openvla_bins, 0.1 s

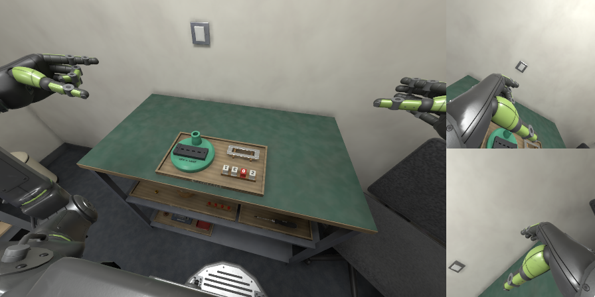R 340 -110 319, -57 -46 68, 81 -45 37, 96, tips 15 -12 123, 21 106 124, 4 106 125, -13 107 122, -28 104 102. L -284 -152 338, 94 -5 35, 24 82 -52, 72, tips 15 12 123, 16 -105 124, 6 -44 75, -10 -40 69, -22 -39 63. Base. Camera 515, 0 -68 -73

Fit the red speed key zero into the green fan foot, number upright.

128 128 128 128 128 128 255 128 128 128 128 128 128 128 128 128 128 128 128 128 128 128 130 129 129 128 128 128 184 128 124 128 127 133 128 128 128 128 128 127 127 128 128 128 128 128 128
